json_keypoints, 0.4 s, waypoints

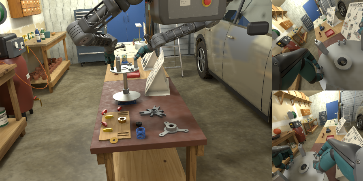R 474 148 313, 14 69 -71, 98 -19 0, 7, tips 15 32 124, 15 63 125, 6 45 63, -10 43 56. L 503 314 262, 0 2 -100, -100 -1 0, 12, tips 16 -27 124, 16 -63 126, 7 -45 63, -10 -43 55. Base. Camera -1190 549 704, 91 -21 -34, -25 -97 -6
{"right": {"points": [457.5, 65.0, 398.1, 460.6, 150.8, 313.2, 486.8, 145.8, 313.3], "thumb": [14.6, 32.3, 124.1], "index": [15.2, 63.1, 125.3], "middle": [6.3, 44.7, 62.6], "ring": [-10.1, 43.1, 56.1]}, "left": {"points": [504.0, 311.1, 381.5, 487.6, 313.7, 261.6, 519.4, 313.9, 261.5], "thumb": [15.7, -27.2, 124.1], "index": [16.4, -63.2, 125.8], "middle": [6.7, -44.9, 62.7], "ring": [-10.1, -43.4, 55.4]}, "base": [0.0, 0.0, 0.000]}

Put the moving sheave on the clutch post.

{"right": {"points": [458.0, 67.3, 389.3, 464.2, 152.8, 304.8, 483.8, 149.1, 304.8], "thumb": [22.0, 56.2, 115.1], "index": [19.0, 40.7, 116.4], "middle": [6.2, 44.8, 62.6]}, "left": {"points": [507.1, 309.9, 375.4, 496.8, 311.9, 255.4, 516.8, 312.2, 255.4], "thumb": [24.6, -51.9, 115.1], "index": [19.1, -41.9, 117.6], "middle": [6.6, -45.0, 62.7], "ring": [-10.0, -43.4, 55.4]}, "base": [-0.1, 0.0, 0.000]}
